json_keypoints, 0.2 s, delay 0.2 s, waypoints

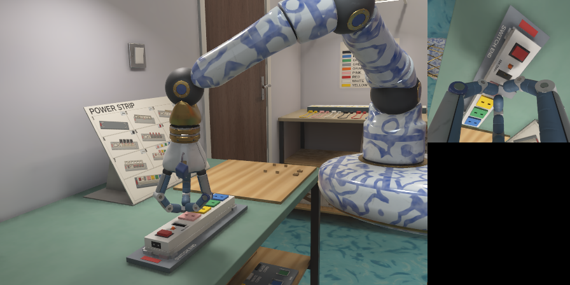R 421 405 70, 8 -3 -100, 100 -1 8, 14, tips 0 -10 132, 16 8 132, -15 8 132. Base. Camera 10 1022 348, 47 -86 -19, -88 -47 -4
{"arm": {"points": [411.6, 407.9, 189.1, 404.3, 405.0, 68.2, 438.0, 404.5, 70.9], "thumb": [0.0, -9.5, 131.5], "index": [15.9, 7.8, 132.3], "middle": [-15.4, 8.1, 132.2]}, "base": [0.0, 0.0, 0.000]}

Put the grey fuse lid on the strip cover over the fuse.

{"arm": {"points": [403.2, 423.6, 178.8, 402.7, 420.6, 58.5, 422.6, 420.2, 60.1], "thumb": [0.0, -8.7, 131.1], "index": [7.9, 6.8, 128.3], "middle": [-8.6, 7.5, 128.9]}, "base": [-0.7, 0.1, 0.001]}
